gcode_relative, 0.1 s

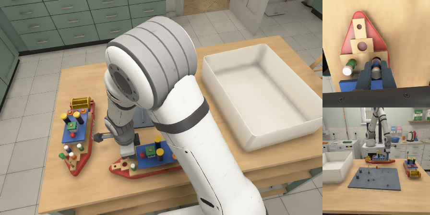R 410 241 69, 0 0 -100, 100 2 0, 16. Base. Camera 49 156 796, 60 -8 -79, -18 -98 -5

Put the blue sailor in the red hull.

G91 G1 X0.1 Y0.0 Z-2.1 A0.0 B0.0 C0.0 S0.0
